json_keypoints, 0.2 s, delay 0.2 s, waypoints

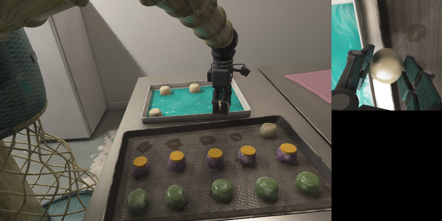R 788 -279 95, 0 1 -100, -68 -73 0, 52. Base. Camera 407 -894 496, 23 84 -49, 94 -32 -11
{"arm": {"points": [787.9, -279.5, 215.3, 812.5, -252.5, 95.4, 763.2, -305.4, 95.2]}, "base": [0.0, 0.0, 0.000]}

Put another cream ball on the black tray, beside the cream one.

{"arm": {"points": [795.4, -356.0, 186.8, 819.4, -330.4, 66.9, 772.1, -380.7, 66.6]}, "base": [-0.1, 0.0, -0.001]}
